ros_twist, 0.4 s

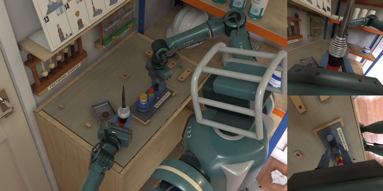R 435 -243 974, -2 0 -100, -99 17 2, 33. L 386 44 1088, 32 -94 -9, -95 -32 0, 35. Base. Camera -99 639 2101, 37 -54 -76, -80 -60 4

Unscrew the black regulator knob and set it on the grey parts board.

right_twist: {linear: {x: -0.001, y: -0.001, z: 0.000}, angular: {x: 0.00, y: 0.00, z: 0.94}}
right_gripper: {position: 0.018}
left_twist: {linear: {x: 0.000, y: 0.000, z: 0.000}, angular: {x: 0.00, y: 0.00, z: 0.00}}
left_gripper: {position: 0.026}
cmd_vel: {linear: {x: 0.000, y: 0.000}, angular: {z: 0.000}}
